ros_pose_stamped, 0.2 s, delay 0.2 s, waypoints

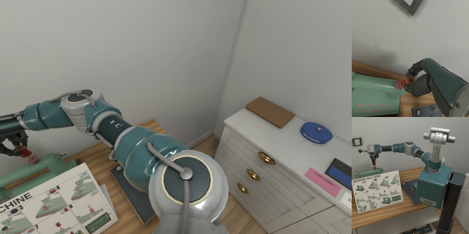R 704 -302 289, 0 -4 -100, 46 -89 3, 19, tips 14 30 124, 24 62 125, 6 66 125, -10 43 56, -22 42 50. Base. Head -80 43. Camera 69 -86 756, 12 -72 -68, -99 -17 0
pose: {position: {x: 0.7036, y: -0.3024, z: 0.2891}, orientation: {x: 0.971, y: 0.237, z: -0.006, w: 0.019}}
gripper: {position: 0.0189}
thumb: {thumb_x: 0.0142, thumb_y: 0.0298, thumb_z: 0.1244}
index: {index_x: 0.0240, index_y: 0.0620, index_z: 0.1251}
middle: {middle_x: 0.0057, middle_y: 0.0655, middle_z: 0.1254}
ring: {ring_x: -0.0103, ring_y: 0.0429, ring_z: 0.0558}
little: {little_x: -0.0220, little_y: 0.0419, little_z: 0.0505}
base: {forward: 0.0000, left: 0.0000, turn_left: 0.000}
head: {pan: -1.398, tilt: 0.745}

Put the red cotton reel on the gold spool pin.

pose: {position: {x: 0.7038, y: -0.3023, z: 0.2789}, orientation: {x: 0.971, y: 0.237, z: -0.004, w: 0.018}}
gripper: {position: 0.0042}
thumb: {thumb_x: 0.0157, thumb_y: 0.0472, thumb_z: 0.1194}
index: {index_x: 0.0224, index_y: 0.0542, index_z: 0.1228}
middle: {middle_x: 0.0055, middle_y: 0.0560, middle_z: 0.1216}
ring: {ring_x: -0.0104, ring_y: 0.0432, ring_z: 0.0557}
little: {little_x: -0.0214, little_y: 0.0415, little_z: 0.0506}
base: {forward: 0.0002, left: -0.0001, turn_left: -0.001}
head: {pan: -1.394, tilt: 0.745}
